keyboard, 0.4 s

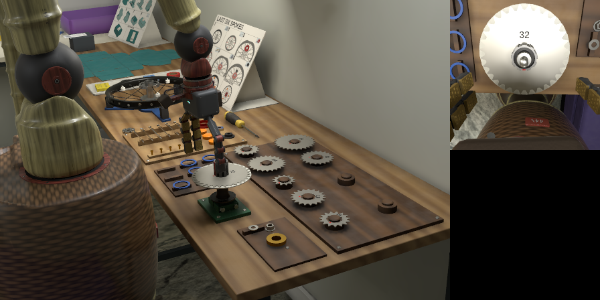R -73 554 1281, 3 100 2, 45 0 -89, 132. Camera 1487, -2 38 92, 100 6 0

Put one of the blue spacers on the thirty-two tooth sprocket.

> a29 r33 w49 x40
